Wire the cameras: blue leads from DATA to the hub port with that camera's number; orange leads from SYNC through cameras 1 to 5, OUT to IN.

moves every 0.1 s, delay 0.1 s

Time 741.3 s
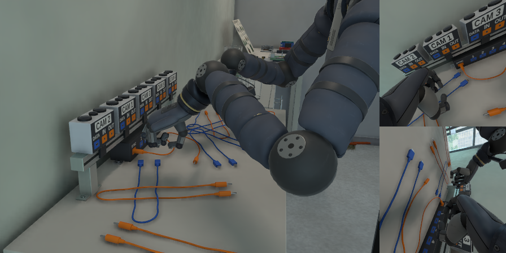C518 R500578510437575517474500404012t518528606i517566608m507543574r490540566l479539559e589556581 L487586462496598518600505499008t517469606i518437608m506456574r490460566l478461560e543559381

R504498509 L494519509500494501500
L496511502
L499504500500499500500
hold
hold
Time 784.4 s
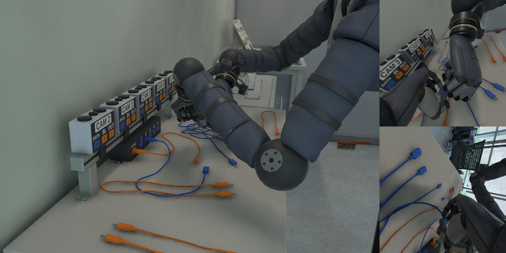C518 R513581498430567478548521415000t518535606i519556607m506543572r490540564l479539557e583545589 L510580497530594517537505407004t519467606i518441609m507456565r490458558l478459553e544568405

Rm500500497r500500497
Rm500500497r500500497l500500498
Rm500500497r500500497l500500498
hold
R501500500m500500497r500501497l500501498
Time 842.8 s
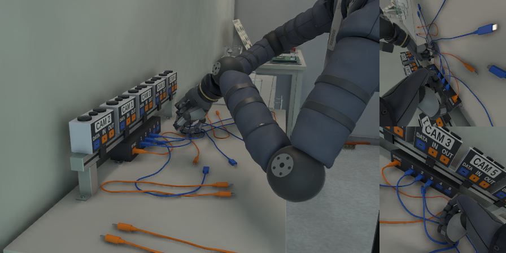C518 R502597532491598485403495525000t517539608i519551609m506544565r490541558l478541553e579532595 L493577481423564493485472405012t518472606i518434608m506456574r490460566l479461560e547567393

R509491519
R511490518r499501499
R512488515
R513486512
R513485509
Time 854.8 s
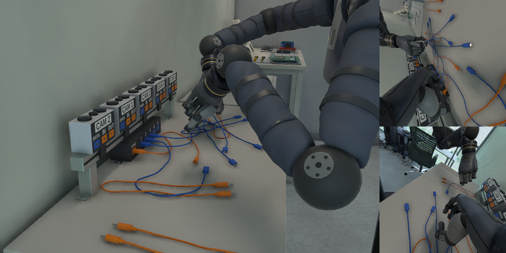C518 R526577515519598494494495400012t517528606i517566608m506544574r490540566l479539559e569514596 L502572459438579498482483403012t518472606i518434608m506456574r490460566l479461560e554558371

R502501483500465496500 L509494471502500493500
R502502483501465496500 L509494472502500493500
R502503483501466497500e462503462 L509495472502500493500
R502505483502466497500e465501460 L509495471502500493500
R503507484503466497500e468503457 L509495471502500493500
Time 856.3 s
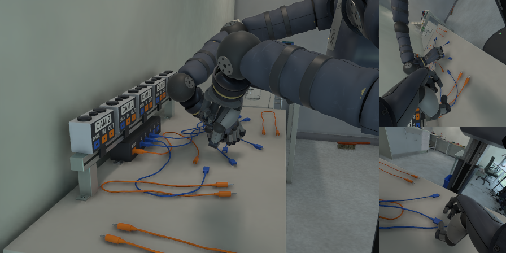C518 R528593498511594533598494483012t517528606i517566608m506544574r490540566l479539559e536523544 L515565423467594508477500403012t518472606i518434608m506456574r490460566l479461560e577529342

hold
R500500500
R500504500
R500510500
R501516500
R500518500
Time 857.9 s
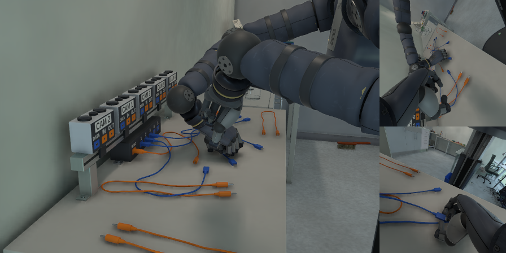C518 R528601498511594533598495482008t519529605i518560608m506544574r490540566l479539559e537528542 L515565423467594508477500403012t518472606i518434608m506456574r490460566l479461560e577529342

Rt499500501i500499499
Rt499503500i500498498m500500499r500500499l500500499
Rt499506499i501495497m500500497r500500497l501500497
Rt499507499i501494497
Rm500500497r500500497l501501497
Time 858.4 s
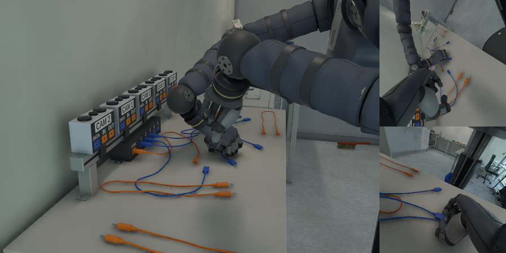C518 R528601498511594533598495482004t519532604i518559607m507544572r490540564l479539557e537528542 L515565423467594508477500403012t518472606i518434608m506456574r490460566l479461560e577529342

Ri501493497m500500497r500500497
Rt499505499m500500497r500500497l500500498
Ri502492497m500500497r500500497l500500498
Rm500500497l500500498
Ri501491496m500500497r500501497l500501498
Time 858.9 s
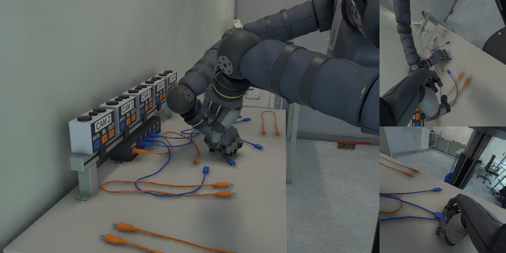C518 R528601498511594533598495482003t519533605i519559608m507544567r490540560l479540554e537528542 L515565423467594508477500403012t518472606i518434608m506456574r490460566l479461560e577529342

hold
R502497501500503500500t499505499i501491496m500500497r500501498l500501498 L501500506500502501500
R501487502500508500500 L503501514499505503500
R500478505500516500500e501488522 L507502527498507505500e480495501
R500471508500524500500t500504498i501493497m500501499r500501499l500501499e504485532 L511503539498509507500e473509509
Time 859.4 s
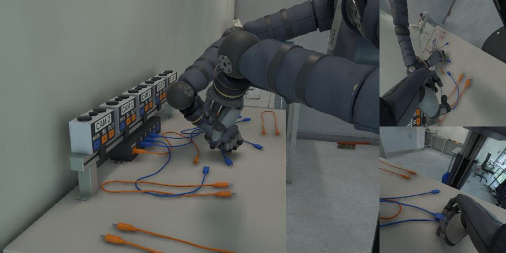C518 R528596498515594532595495471003t517533606i518559609m507544563r490541557l478541551e537525547 L516566429463593509471497404012t518472606i518434608m506456574r490460566l479461560e572527342

R500472511500530500500e509488540 L512504546499509507500e471528520
R500476513499533499500t500503498i501494497m500500501r500501500l501500501e515491544 L512504548500509507500e472543530
R500481514499535499500 L513503549500509507500e473548538
R500484514500535500500t500503499r499500501 L514503549499510507500e473545542
R501487514500535500500t500502499m500500501l500499501 L513504548499510506500e476540546
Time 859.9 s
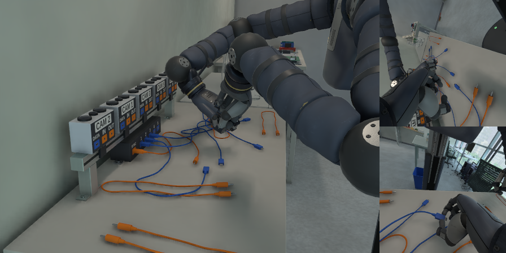C518 R529584504530594518562495422003t517533606i518559609m507544564r490542557l479542552e546520570 L522568455453587514456490411012t518472606i518434608m506456574r490460566l479461560e557547358

R501489515500535500500m500500502r500500501 L513504548500509506500e479535548
R502491516500536500500r500500501 L513504547501509506500e482530548
R501492516500536500500 L513503547501509506500e484525548
R502494515500536500500 L513504547500509506500e486521548
R502496515500536500500 L513504547501510507500e489517547
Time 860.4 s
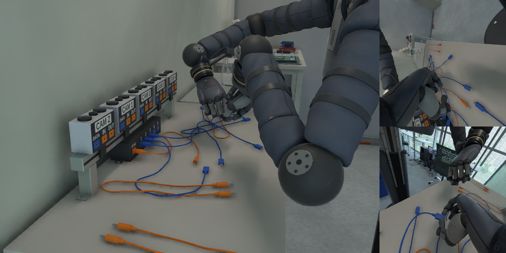C518 R529579512534594496500495400003t517533606i518559609m507544566r490542558l478541553e564517591 L528570481447582522443484419012t518472606i518434608m506456574r490460566l479461560e547563384

R502498515499536500500 L513504546501510507500
R502499515499536500500 L512504546501510506500
R502501514500535500500 L512504545502510506500
R502503512500533500500 L512503542502510506500
R501504508500528500500t500503498 L510502533502509506500
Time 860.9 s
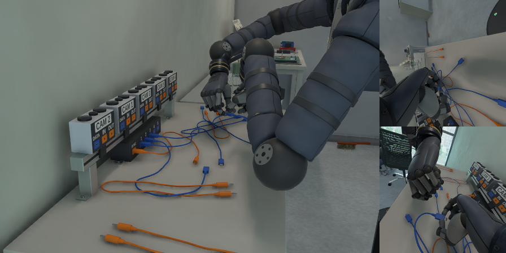C518 R530579519524594476440495420003t517533606i518559609m507544566r490542558l478541553e585513604 L535572506442574534431478431012t518472606i518434608m506456574r490460566l479461560e542567407

R501504504500520500500l501500501e514492506 L506502522502507505500
R501503501500511500500 L503502511501505503500
Rt500502499 L501500504
hold
hold
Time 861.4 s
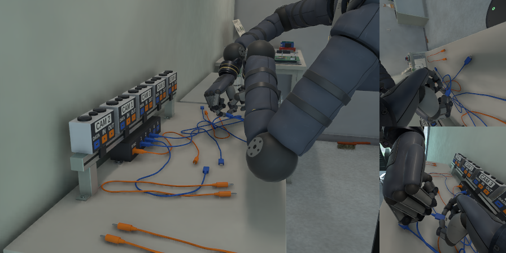C518 R530580519519594471426495433003t517533606i518559609m507544566r490542559l479541553e589511605 L536572512441571539427475436012t518472606i518434608m506456574r490460566l479461560e541567412

L500501500
L499503500501499500500
L498506502501499501500
L497510504501498502500e508505499
L497513505501498503500e510506499
L497514505501498503500
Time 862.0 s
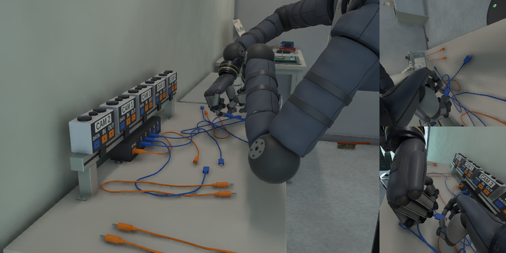C518 R530580519519594471426495433003t517533606i518559609m507544566r490542559l479541553e589511605 L535575513439569539429475434012t518472606i518434608m506456574r490460566l479461560e544569411

R500500500 L497513505502498503500t500498500i500501499
L498510504t500497499i500503498r500500499l500500499
L498507503501499502500t500498500i500502500
Lt500498499i500502499
Lt500496499i500504499m500500497r500499498l500499498
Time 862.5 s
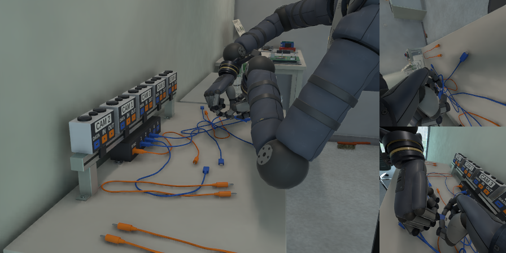C518 R530580520519594471426495433003t517533606i518559609m507544566r490542559l479541553e589511605 L533581516435566538432473432009t518470606i518436607m506456574r490460566l479461559e546570410

Lt500501500i500501500m500500501r500499500l500500501
Lt500501501i500499501m500500501r500500501l500500501
Lt500498501i500501501
Lt500499500i500502500
L500500500t500498500
Lt500498499i500502499
Lt500499500i500501500
L499500501t500499499i500502499r500500499
L498500503t500499501i500502501r500499500
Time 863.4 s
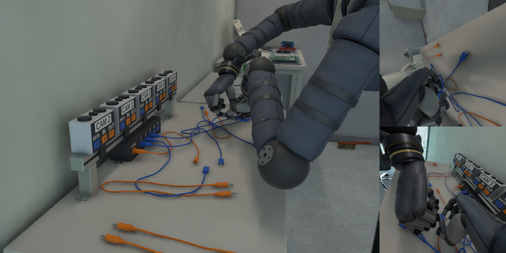C518 R530580520519594471426495433003t517533606i518559609m507544566r490542559l479541553e589511605 L534581516435565539432473432003t518466606i518440607m507457574r490460566l479461560e546570410

Lt500497501i501504501r500500501
Lt500496501i501504501r500500501
Li501505500
Lt500500499i500505500
Lt500500498i500503498r500500499
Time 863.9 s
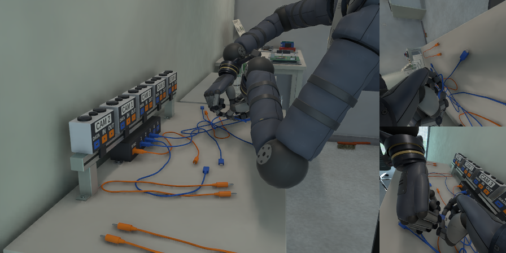C518 R530580520519594471426495433003t517533606i518559609m507544566r490542559l479541553e589511605 L533581517435565539432473432000t518463607i519445609m507457574r490460566l479461560e546570411

Lt500496497i500505497m500500497r500500497l500500497
Li501504497l501500497
Lm500500497r500500497
Lm500500497r500500497l501499498
Lm500500497r500500497l500500498
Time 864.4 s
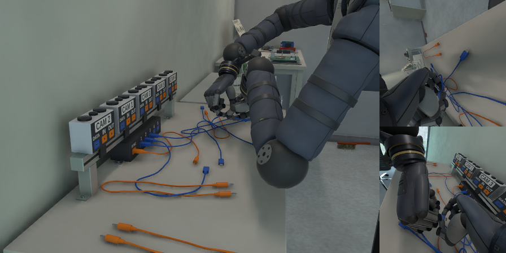C518 R530580520519594471426495433004t518533606i518559609m507544566r490542559l479541553e589511605 L533581517435565539432473432000t517463606i519447608m507456569r490460561l479460555e546570411

Lm500500497r500500497l500500498
Lm500500497r500500497l500500498
Ri501496498
Rt500501500i500499500 Lt501495498m500500497r500499498l500499498
Rt500499500i500501500
Rt500497500i500502499 Li501504498m500499498r500499498
Rt500496501i500503499 Ll500499499
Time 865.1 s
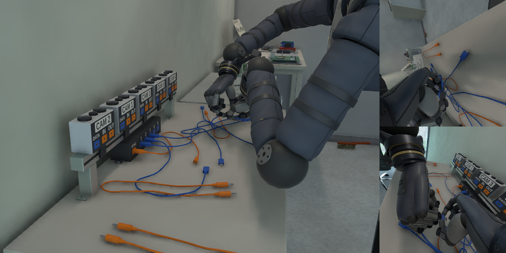C518 R530580520519594471426495433006t518532607i518560609m507544566r490542559l479541553e589511605 L533581517435565539432473432000t518463606i520447608m507456564r490459558l479460552e546570411

Rt500495501i499504500
Rt500494501i499508500m500499504r500500502l500499502 Lm500499499r499499499l500499499
Rt499497499i499506499m500500506l501498503
Rm500500506l501498503
Rt500500499m500500504r500500502l501499503
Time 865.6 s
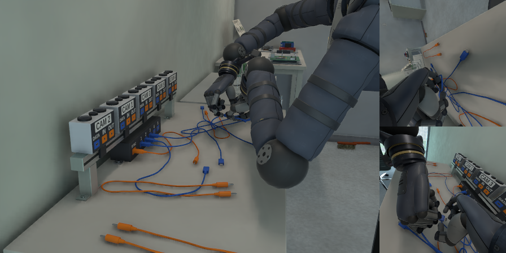C518 R530580520519594471426495433016t517525607i517568608m507544571r490542561l479539556e589511605 L533581517435565539432473432000t518463606i520447608m507455563r490458556l478458551e546570411

Rl500500502
Rm500500501r500500502
R500498501r500500502l500500501
R499491505501501500500m500500501r500500502l500500501
R498482511502501501500l500500501
R500475523504500502500r500499501l500501501
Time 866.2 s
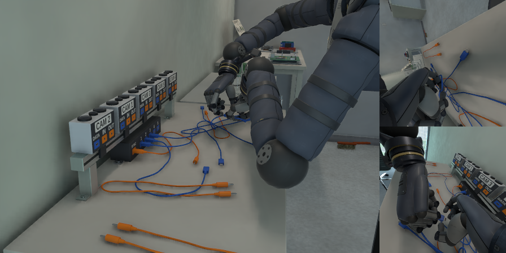C518 R530578521519594472425495434016t517525606i517569608m507544574r490542564l479538559e591509606 L533581517435565539432473432000t518463606i520447608m507455563r490458556l478458551e546570411

R503473534506500503500r500499501 L499500499500499500500
R505478539507500504500 L496501498500495500500
R507484538507500504500r500499501 L490503497499490499500
R506491529506500503500 L477507498499485498500
R504495519505500502500 L464509501499482498500
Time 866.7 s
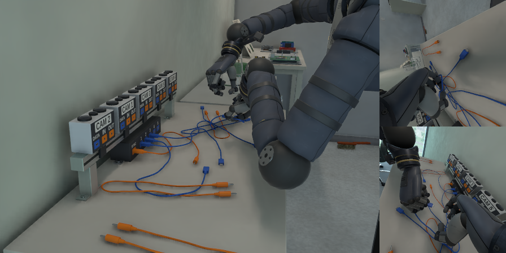C518 R531567539512598482425498434016t517525606i517569608m507543574r490540566l478539559e607503610 L530582515432566531439473425000t518463606i520447608m507455563r490458556l478458551e548571412

R501498509503500501500 L457511504500481498500
R500500503 L456511507500482498500
L456513507500483498500
L456514508500485498500
L458515508500487499500e498498520
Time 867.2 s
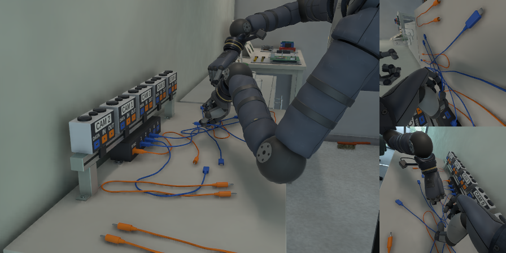C518 R532566543511598486425499434016t517525606i517569608m507544574r490540566l478539559e609503610 L507588517429570508466475410000t518463606i520447608m507455563r490458556l478458551e546571421

L461515508500488499500
L472513506501492499500
L483509503501496500500
L491505502
L495502501500499501500
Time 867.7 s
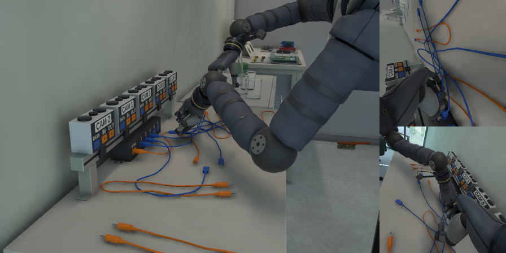C518 R532566543511598486425499434016t517525606i517569608m507544574r490540566l478539559e609503610 L491595520430571497479476405000t518463606i520447608m507455563r490458556l478458551e545569427

hold
L500501500500500500500
hold
hold
L495500501503500501500
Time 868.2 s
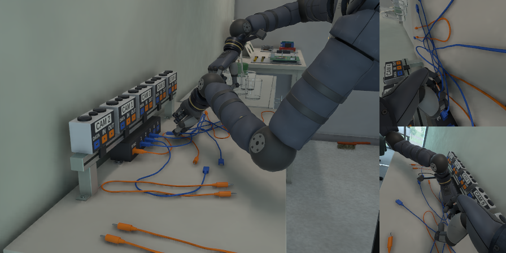C518 R532566543511598486425499434016t517525606i517569608m507544574r490540566l478539559e609503610 L490595520430571497480476405000t518463606i520447608m507455563r490458556l478458551e545569428

L489500502505499502500
L487500502506499503500
L488500502507499503500
L490500502505500502500
L492500502503500501500
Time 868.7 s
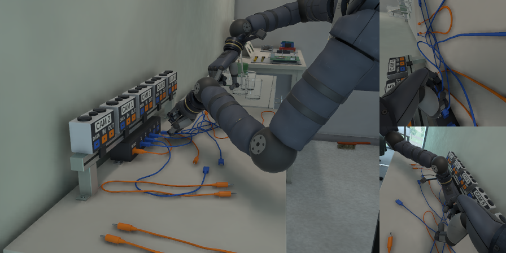C518 R532566543511598486425499434016t517525606i517569608m507544574r490540566l478539559e609503610 L485596521427568502482484403000t518463606i520447608m507455563r490458556l478458551e545570426

L495499501
hold
hold
hold
L498500501t500494497i500506497r500499500
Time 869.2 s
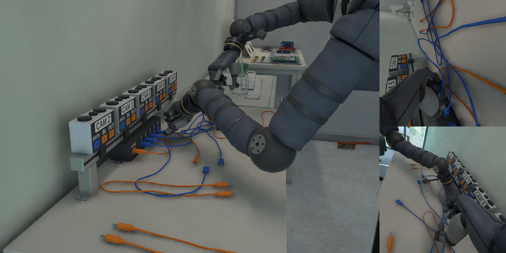C518 R532566543511598486425499434016t517525606i517569608m507544574r490540566l478539559e609503610 L483595522426568503482486403000t518463606i520447608m507455563r490458556l478458551e545569426

L495500502
L492499502t501493497i501507497
L490499501500499500500i501507496
L487498500
L484497501
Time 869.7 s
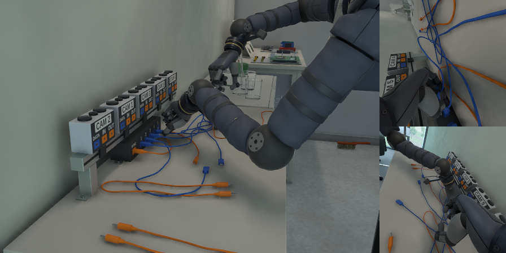C518 R533566543511598486425499434016t517525606i517569608m507544574r490540566l478539559e609503610 L482596522427568503483486403000t519463605i519448607m507455563r490457556l478458551e543568427

L482497501500499502500
L481497501
L480497500
hold
hold
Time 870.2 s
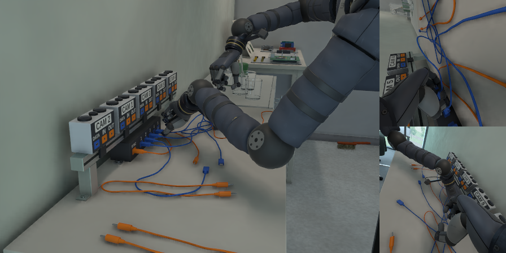C518 R533566543510598486425498434016t517525606i517569608m507544574r490540566l478539559e609503610 L481596522427568503482485403000t520463604i520448605m507455563r490457556l478458551e543568428

L487497499t498494499i500504500
L494497498501499501500t498495500
L500500497i500503500
L506501497
L511501497t499496499i500503499
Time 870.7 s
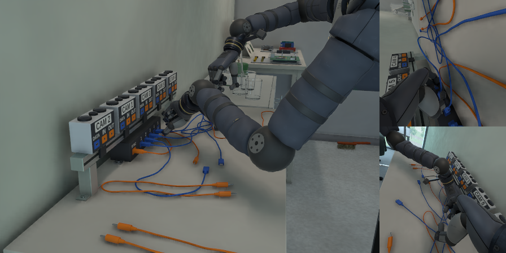C518 R532566543511598486425499434016t517525606i517569608m507544574r490540566l478539559e608503610 L482595522426567503483486402000t518463606i519448607m507455563r490457556l478458551e545569426

L515500497499501499500t500497499i500503499
L514499497t500498500i500501500m500501502r500500501l501501501
L512501498m500501503r500501502l501501502
L509502498i500502499m500501504r500501503l501501503
L508500498
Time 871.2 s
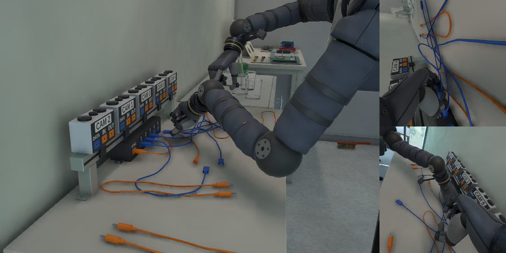C518 R532566543511598486425499434016t517525606i517569608m507544574r490540566l478539559e609503610 L489596520426568503482485403000t517463606i519447608m507456566r490458558l479459553e548571424

hold
L502500500
hold
hold
R498501511499496499500
R497503523498493498500
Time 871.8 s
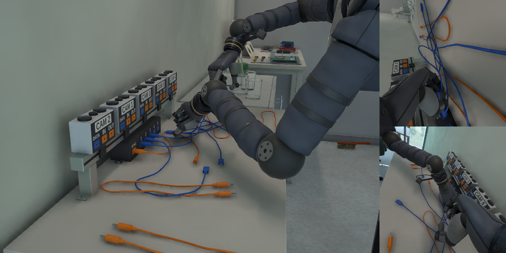C518 R532566543511598486426499433016t517525606i517569608m507544574r490540566l478539559e609503610 L490595520426568503482485403000t517463606i519447608m507456567r490458560l479460554e548572424

R495506538497491496500
R494507549496489495500
R493507554496488496500e489502499
R493507555497488496500e485500499 L499500500
R493507554497488496500 L496501500
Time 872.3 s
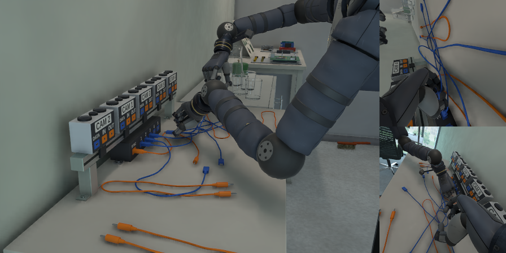C518 R529570567521596483439499421016t517525606i517569608m507544574r490540566l478539559e605504609 L490595520426568503482485403000t517463606i519447608m507456567r490458560l479460554e548571424

R492508555498489495500 L492501501501499500500
R492508555498489495500 L490500503501498501500
R493509554498489495500 L490500503
R494507549499489495500 L491500502500499501500
R495506542500490495500 L493500501
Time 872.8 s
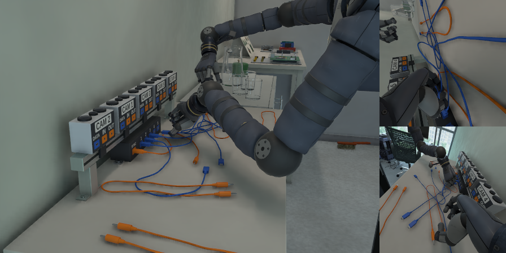C518 R526573596532593483456498410016t517525606i517569608m507544574r490540566l478539559e587509605 L486596521426567502484486402000t517463606i519447608m507456567r490458560l479460554e547571426

R496505534500491496500 L494500501500499501500
R497504526500493496500 L495500501
R498503516501495497500 L496500501
hold
hold
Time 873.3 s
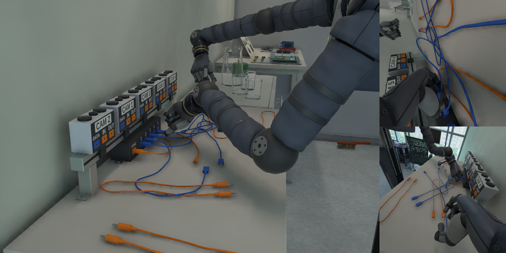C518 R524575610540591486468499405016t517525606i517569608m507544574r490540566l478539559e570513596 L483596522425566501485486402000t517463606i519447608m507456567r490458560l479460554e546570427

hold
hold
L499500500501500500500
L498500500501501500500
L497500499501501500500
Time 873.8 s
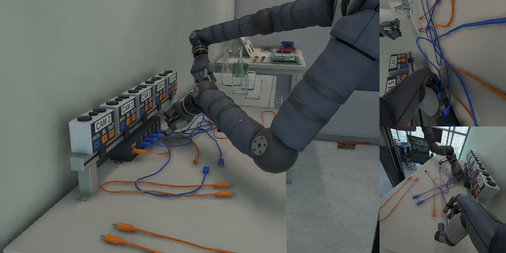C518 R524575610540591487468500405016t517525606i517569608m507544574r490540566l478539559e570513596 L483596522425566502485486402000t517463606i519447608m507456567r490458560l479460554e546570427

L497500500
hold
hold
hold
L500500500t500497499m500500501
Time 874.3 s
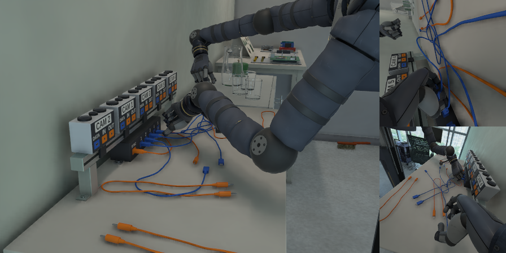C518 R524575610540591487468500405016t517525606i517569608m507544574r490540566l478539559e570513596 L482596522425566503485487402000t517463606i519447608m507456567r490458560l479460554e545570426

L501500499i501503498m499500500
Li501503499m500500499
Lm500500499
L500499500t501498499i500502499m500500501
L499499500
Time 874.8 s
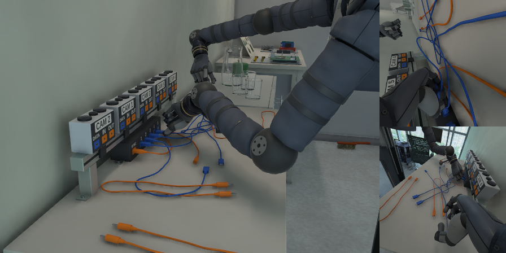C518 R524575610540591487468500405016t517525606i517569608m507544574r490540566l478539559e570513596 L482596522425566503485487402000t517463606i520447608m506456566r490458560l479460554e545570426

L498500500r500500501
L497500500
hold
hold
Lt500497499i500503499
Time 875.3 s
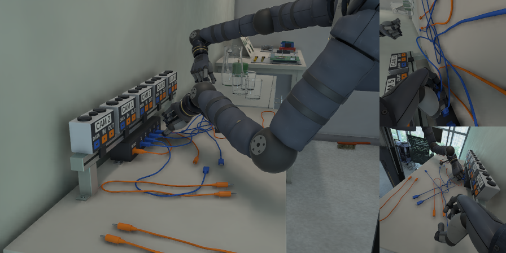C518 R524575610540591487468500405016t517525606i517569608m507544574r490540566l478539559e570513596 L482596522425566503485487402000t518463606i519447607m506456568r490458560l479460554e545570426

Lr500500499
L498500500t500496498i501504498m500500499l500500499
L495499501t500495498m500500497r500499498l500499498
L491499501i501504498r500499497
L490498501500499501500m500499497l500499498
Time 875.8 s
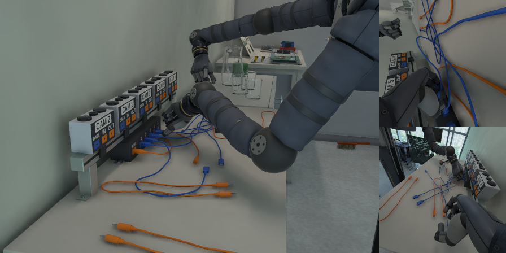C518 R525575610540591487468500405016t517525606i517569608m507544574r490540566l478539559e570513596 L481596522425566503484487402000t519462605i520448607m506456566r490458559l478459553e544569427

L489498501r500499498
L491499501
Lm500500499
hold
hold
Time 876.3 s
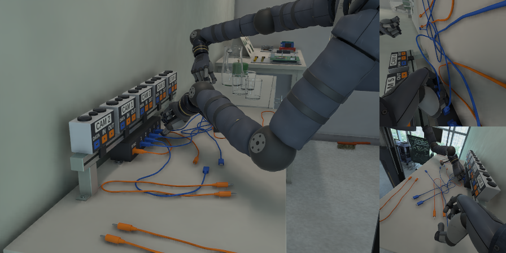C518 R525575610540591487468500405016t517525606i517569608m507544574r490540566l478539559e570513596 L480596522425566502485487402000t519461604i520449606m506455563r490457556l478458551e544569427

L491501502499500501500
L491502502497500501500
L491502502496500501500
L491501502497500500500
hold
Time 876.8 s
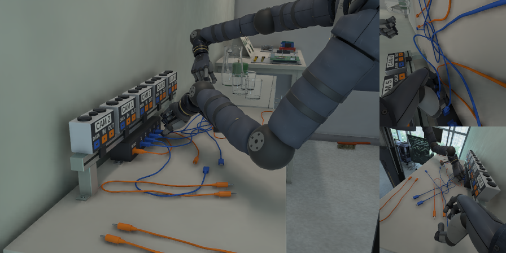C518 R525575610540591487468500405016t517525606i517569608m507544574r490540566l478539559e570513596 L480596522424565500485482403000t520461604i520449606m506455563r490457556l478458551e543568428

L491500502
hold
hold
L487500502t498495499i500504498
L484499502
Lt498495499i501504498
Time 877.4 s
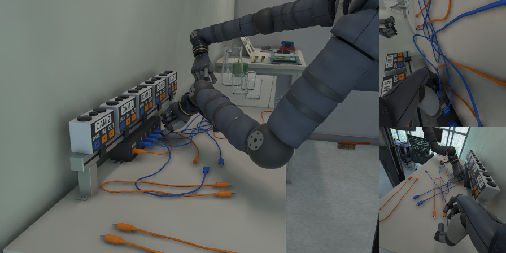C518 R525575610540591487468500405016t517525606i517569608m507544574r490540566l478539559e570513596 L480596522424565500485482403000t521461603i520450606m506455563r490457556l478458551e543568429

hold
hold
hold
L493499500
L498499500
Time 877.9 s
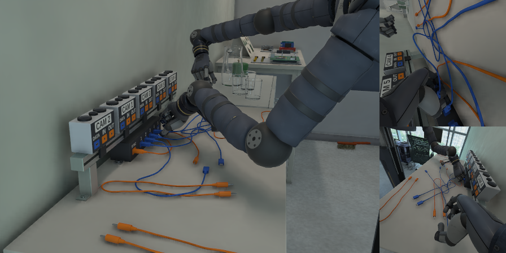C518 R525575610540591487468500405016t517525606i517569608m507544574r490540566l478539559e570513596 L479596522424565500485482403000t522460604i520449606m506455563r490457556l478458551e543568429

L501500500
L503500500
L503499500t498499500i500501499m500500503r500501501l501501501
Lt498505502i499494500m500501506r500502506l501503503
Lt498509502i498488501m500501510r500502508l501502507
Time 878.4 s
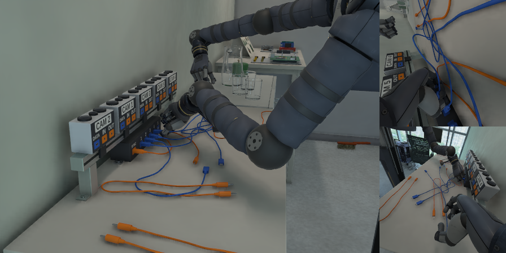C518 R524575610540591487468500405016t517525606i517569608m507544574r490540566l478539559e569513596 L480596522424565500485482403000t519461605i520448606m506456566r490458559l479460553e543568428

Lt499510503i498489502m500501508r500501504
Lt499506501i498493501m500500505r500500502l500500504
Lt500502500r500500502
Ll500500501
Ll500500501
Lr500501501
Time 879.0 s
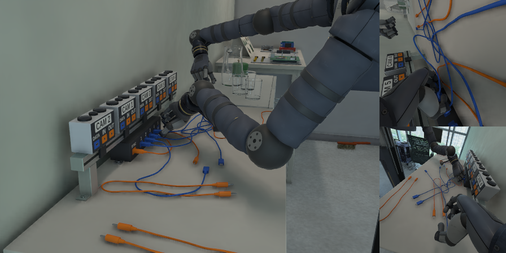C518 R524575610540591487468500405016t517525606i517569608m507544574r490540566l478539559e570513596 L480596522424565500485482403009t517470607i518436608m506456574r490460566l479461560e544568428

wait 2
L501499499
L505494498
L510487497
L517480496
L521477495t500502500i500498500
L518480496
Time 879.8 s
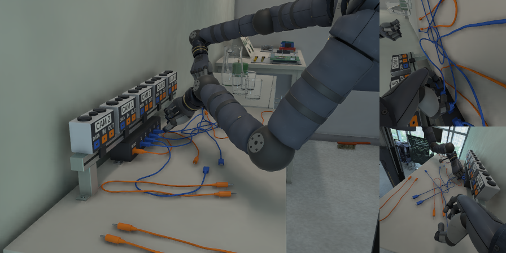C518 R524575610540591487468500405016t517525606i517569608m507544574r490540566l478539559e570513596 L486590521424565500485482403009t518470607i518436608m506456574r490460566l479461560e545570426

L512487497
L505494499
L501498500
L500499500
hold
